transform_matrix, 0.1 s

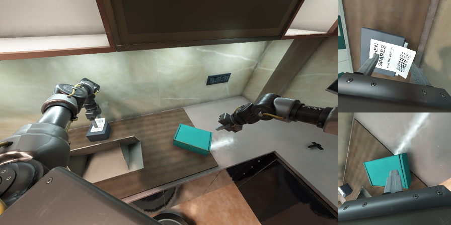R 646 -76 182, 19 42 -89, 1 -91 -42, 0. L 455 719 108, -11 0 -99, 84 53 -9, 78. Base. Head 22 42. Camera 128 31 705, 69 28 -67, 37 -93 0
right matrix: 0.981 0.012 0.194 0.646 -0.071 -0.907 0.416 -0.076 0.181 -0.422 -0.889 0.182; gripper: 0.000
left matrix: -0.532 0.840 -0.106 0.455 0.845 0.535 -0.005 0.719 0.053 -0.092 -0.994 0.108; gripper: 0.078
base: 0.000 0.000 0.000
head: 0.384 0.732

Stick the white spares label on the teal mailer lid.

right matrix: 0.981 0.012 0.194 0.646 -0.071 -0.907 0.415 -0.076 0.181 -0.421 -0.889 0.182
left matrix: -0.534 0.838 -0.107 0.452 0.844 0.537 -0.005 0.718 0.053 -0.093 -0.994 0.110
